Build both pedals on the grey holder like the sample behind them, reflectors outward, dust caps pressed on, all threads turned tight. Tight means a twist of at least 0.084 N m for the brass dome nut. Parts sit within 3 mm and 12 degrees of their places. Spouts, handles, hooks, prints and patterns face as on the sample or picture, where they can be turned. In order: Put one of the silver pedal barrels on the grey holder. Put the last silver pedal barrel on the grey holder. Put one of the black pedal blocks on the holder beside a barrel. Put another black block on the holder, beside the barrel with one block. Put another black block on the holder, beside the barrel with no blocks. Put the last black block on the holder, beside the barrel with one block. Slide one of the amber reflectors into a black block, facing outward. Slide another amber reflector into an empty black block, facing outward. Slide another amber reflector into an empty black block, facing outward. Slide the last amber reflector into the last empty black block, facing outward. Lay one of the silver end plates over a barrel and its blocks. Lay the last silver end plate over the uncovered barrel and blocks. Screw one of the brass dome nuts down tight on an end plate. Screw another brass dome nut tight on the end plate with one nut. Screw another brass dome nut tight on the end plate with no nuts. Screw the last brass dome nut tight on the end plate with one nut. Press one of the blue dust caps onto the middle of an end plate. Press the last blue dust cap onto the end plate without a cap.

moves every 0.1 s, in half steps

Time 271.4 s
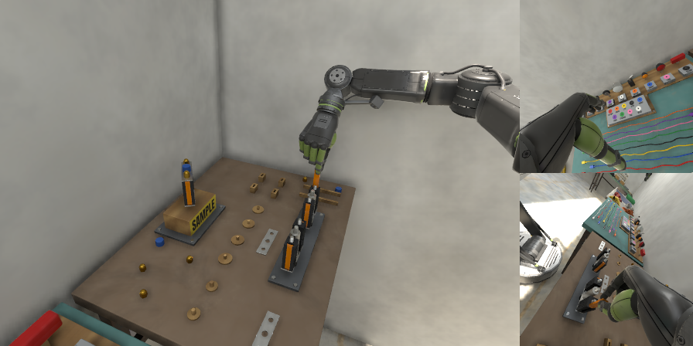C531 R542596411498600500451499413000t516538624i517553625m506545563r490543556l478542551e617542401 L467541208500600500599500484096t515512623i521394624m504394625r487393622l472396602e528543160

hold
R501498499
hold
hold
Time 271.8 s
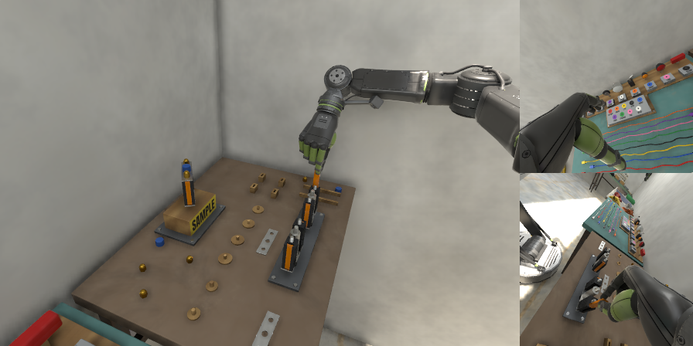C531 R542596411498600500451499413000t516538624i517553625m507545563r490543556l478542551e617542401 L467541208500600500599500484096t515512623i521394624m504394625r487393622l472396602e528543160

R501514499
R503532497
R503534497
R503528497
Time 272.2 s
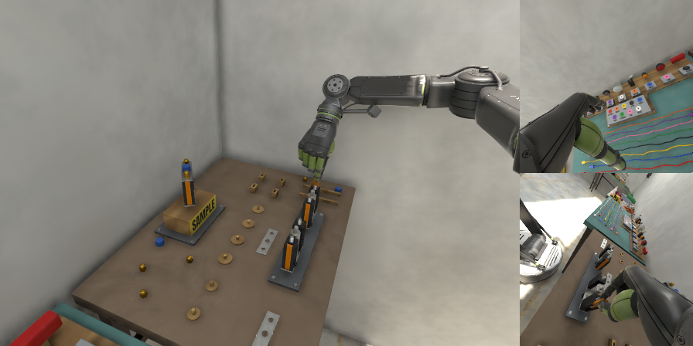C531 R542602411498600499451499413000t516538624i517553625m506545563r490543556l478542551e617542401 L467541208500600500599500484096t515512623i521394624m504394625r487393622l472396602e528543160

R501514499500502500500
hold
hold
Rt501508497i501493497
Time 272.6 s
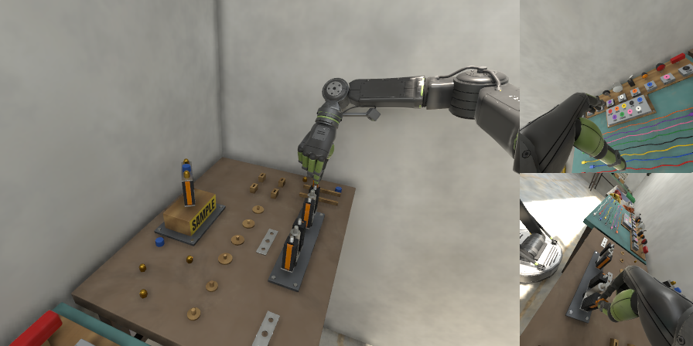C531 R542603411498600499450499413000t516538624i517553625m506545563r490543556l478542551e616542401 L467540208500600500599500484096t515512623i521394624m504394625r487393622l472396602e528543160

Rt500503499i500498499
Rt500499500i500501500
Rt500497500i500503500
Rt501495500i500505500
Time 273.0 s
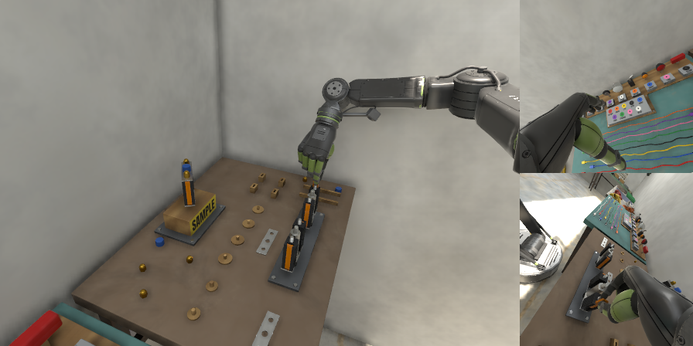C531 R542603411498600499450499413000t515537624i517555625m507545563r490543556l478542551e616542401 L467540208500600500599500484096t515512623i521394624m504394625r487393622l472396602e528543160

Rt500492500i499509500m500499505r500498504l500498504
Rt500495500m500499504r500499503l500499503
Rm500499508r500498507l501498506
Rt499500500i499501500r500499504l500499503
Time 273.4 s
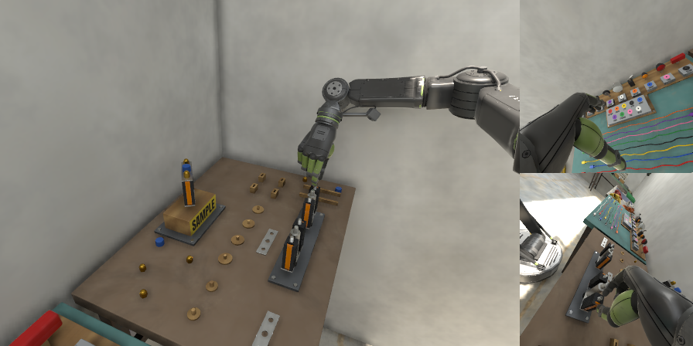C531 R542603411498600499450499413008t516530624i516564625m507543569r490541561l478540556e616542401 L467541208500600500599500484096t515512623i521394624m504394625r487393622l472396602e528543160

Rm500501504r500500504l500500503
Rm500500502r500500502l500500502
Rm500500502r500500502
R503496497
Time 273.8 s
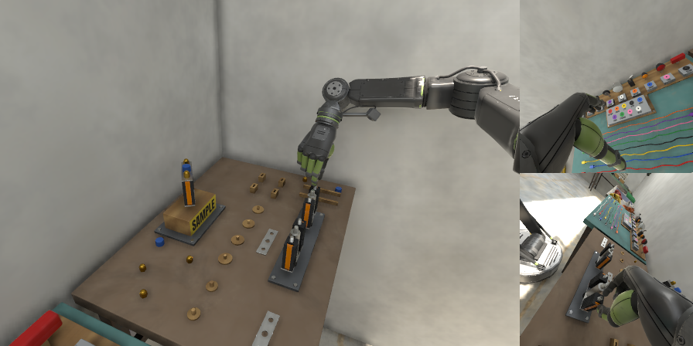C531 R542603411498600499450499413008t515530624i515563625m507543573r490541564l478540558e616542401 L467541208500600500599500484096t515512623i521394624m504394625r487393622l472396602e528543160

R503482497m500500502r500499502l501500501
R501470499
R500464497
R500468497
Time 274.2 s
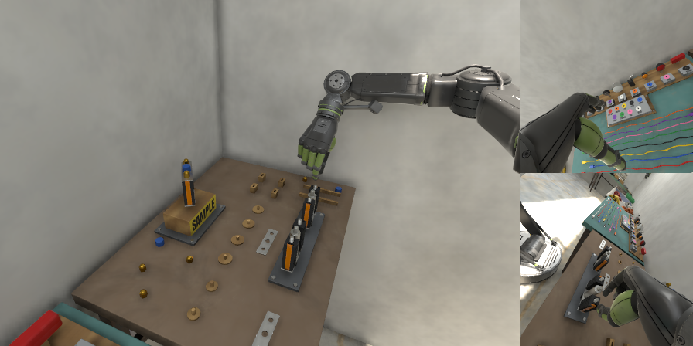C531 R542598411498600499450499413008t515530624i515563625m507543574r490540566l479540559e617542401 L467540208500600500599500484096t515512623i521394624m504394625r487393622l472396602e528543160

R501480499
hold
hold
hold
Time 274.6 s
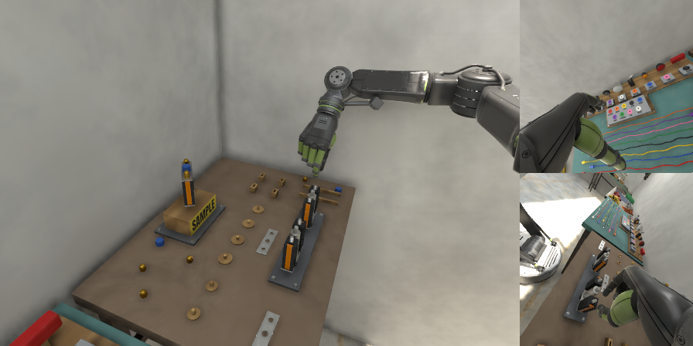C531 R542596411498600499450499413008t515530624i515563625m507543574r490540566l479540559e617542401 L467541208500600500599500484096t515512623i521394624m504394625r487393622l472396602e528543160

hold
hold
Rt500495502i499506502
Rt500483503i499520503
Rt500470501i499532500
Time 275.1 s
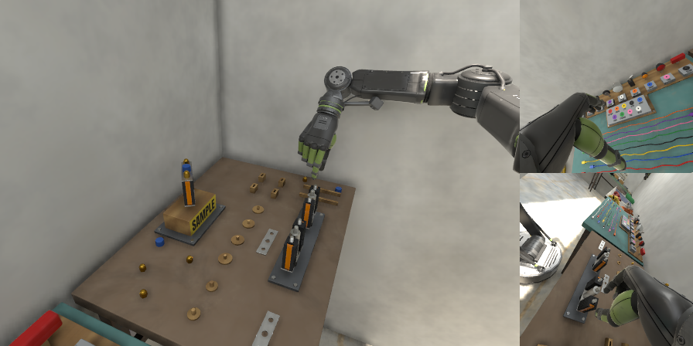C531 R542596411498600499450499413026t515519627i514577628m507543574r490540566l479540559e617542401 L467541208500600500599500484096t515512623i521394624m504394625r487393622l472396602e528543160

Rt500467498i500533496
Rt500474496i501522496
hold
hold
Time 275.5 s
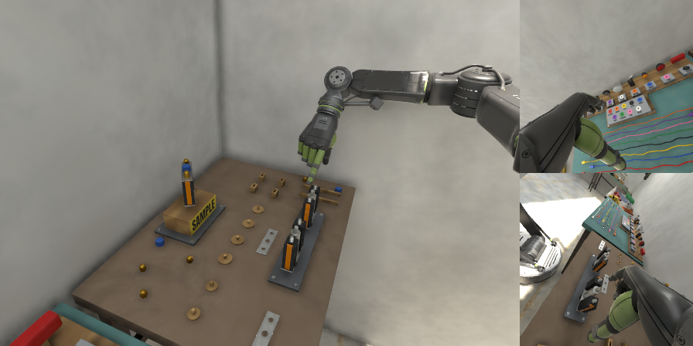C531 R542596411498600499450499413070t515489623i515605624m507543574r490540566l479540559e617542401 L467541208500600500599500484096t515512623i521394624m504394625r487393622l472396602e528543160

hold
R490490488500498500500t501510501i500495501
R475486477500496500500t501516500i500489501
R457496464500496500500t500516497i500485499
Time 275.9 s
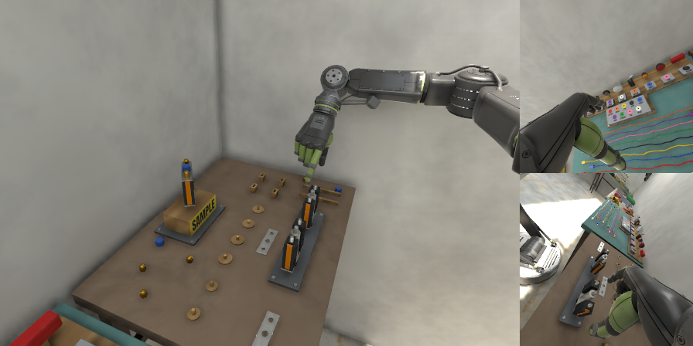C531 R538595408499600499452499412054t515501624i515596625m507543574r490540566l479540559e616542401 L467540208500600500599500484096t515512623i521394624m504394625r487393622l472396602e528543160

R441510455500496500500t500512491i500486493
R431528445500494500500t501512484i501485483
R428542443500492500500t500507489i501490485
R431554445500492500500t500505492i500497493
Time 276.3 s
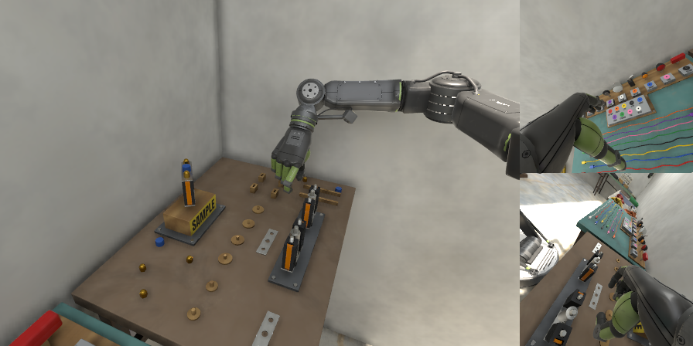C531 R523603397499600499456499410031t516514609i516578609m507543574r490540566l479540559e604546402 L467541207500600500599500484096t515512623i521394624m504394625r487393622l472396602e528543160

R435564449501494501500t499501499i499501501
R445574456501494501500t500504499i500498501m500500498r500500499l500500499
R455580463500492500500t500501500i500498499m499500500r499500500l500499500
R468578475500494500500t500503500i501496498m500500499r500500499l500500499
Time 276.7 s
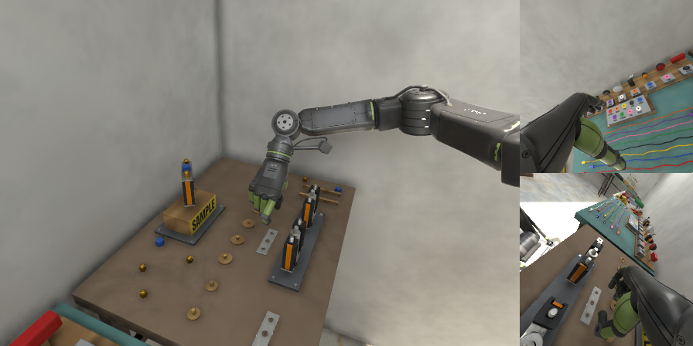C531 R512619388500600499461499408028t516517608i516577609m506543574r490540566l479539559e591552400 L467541207500600500599500484096t515512623i521394624m504394625r487393622l472396602e528543160

R481572485501496501500t500504500i501495498m500500497r500500497l500500497
R494556492t500505499l501500497
R500540497501498501500t500498498i499503499m500500502r500500502l500500502e483510495
R501518499t500496499i499504500r500500502l500499502
